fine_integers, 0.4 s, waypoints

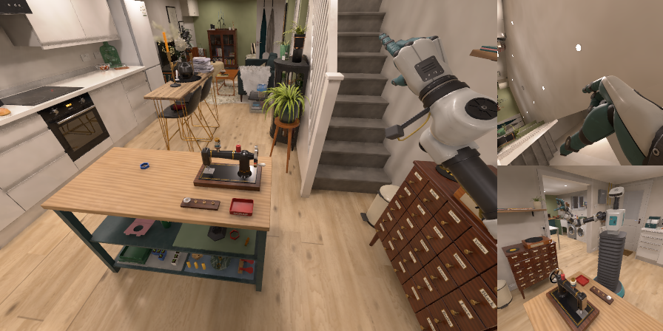R 547 -452 664, 96 -28 -6, 21 53 82, 72, tips 15 -12 123, 15 106 124, 6 43 74, -10 40 66, -21 39 60. Base. Head -9 37. Camera 78 -21 748, 78 -13 -61, -16 -99 0
54686,-45228,66381,9708,13410,5229,7180,1511,-1229,12299,1539,10552,12378,596,4349,7432,-976,4017,6634,-2148,3858,5992,0,0,0,-1653,6525

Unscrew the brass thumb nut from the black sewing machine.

56635,-48509,63746,14373,10310,9311,7147,1495,-1198,12308,1563,10563,12422,598,4348,7422,-978,4024,6617,-2131,3857,5985,1,1,0,-1653,6525
